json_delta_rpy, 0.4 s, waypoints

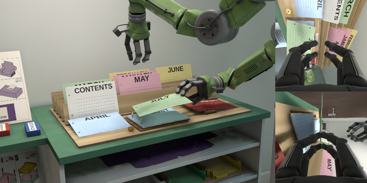R 398 122 913, -1 99 -13, 0 13 99, 0, tips 18 -5 145, 18 5 146, -18 6 145, -18 -4 146. L 439 287 1066, 33 -13 -94, 94 6 32, 18, tips 18 17 147, 18 -17 147, -18 -17 147, -18 17 147. Base. Camera -649 799 1257, 88 -41 -25, -43 -90 -3

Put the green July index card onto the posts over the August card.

{"right": {"position": {"x": 20.3, "y": -3.0, "z": 0.1}, "rotation": {"roll": -0.4, "pitch": 0.3, "yaw": 6.5}, "thumb": {"thumb_x": 0.2, "thumb_y": 29.9, "thumb_z": -21.2}, "index": {"index_x": 0.0, "index_y": -42.4, "index_z": -36.2}, "middle": {"middle_x": 0.0, "middle_y": -41.3, "middle_z": -34.1}, "ring": {"ring_x": 0.0, "ring_y": 42.0, "ring_z": -35.9}}, "left": {"position": {"x": -0.5, "y": -0.1, "z": 0.2}, "thumb": {"thumb_x": 0.0, "thumb_y": 0.1, "thumb_z": 0.0}, "index": {"index_x": 0.0, "index_y": 0.1, "index_z": -0.1}, "middle": {"middle_x": 0.0, "middle_y": -0.5, "middle_z": -0.1}}, "base": {"forward": 0.1, "left": -0.9, "turn_left": 0.0}}
